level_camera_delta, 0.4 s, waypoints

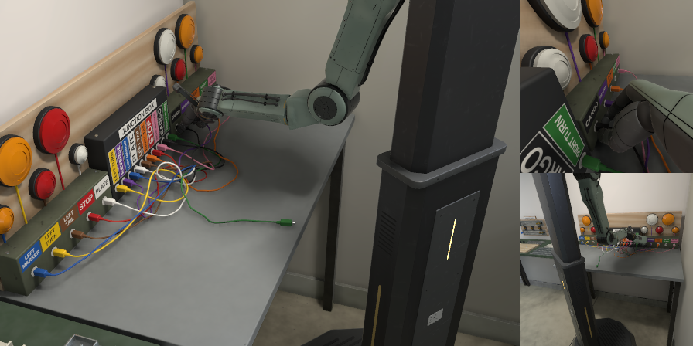R -239 834 1581, -61 76 23, 35 0 94, 0, tips 19 42 147, 21 69 150, 8 54 76, -13 52 67. Base. Camera 880, -1 54 84, 100 1 0

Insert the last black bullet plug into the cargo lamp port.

R497500500500500501499t510519493i503482493m500500500r500500500 B500500500
